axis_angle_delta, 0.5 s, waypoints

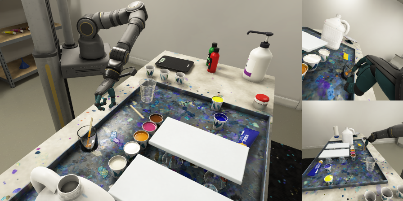R 71 -516 111, 3 -42 -91, -83 -51 21, 10, tips 14 23 90, 15 56 92, 6 36 62. Camera 27 -1128 585, 27 77 -58, 95 -29 5

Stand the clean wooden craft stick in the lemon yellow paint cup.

position: 13.4 5.2 -5.8; rotation: 0.86 -0.16 -0.48 26.7; gripper: 1.0; thumb: 0.0 0.0 0.0; index: 0.1 0.0 0.0; middle: 0.0 0.0 0.1
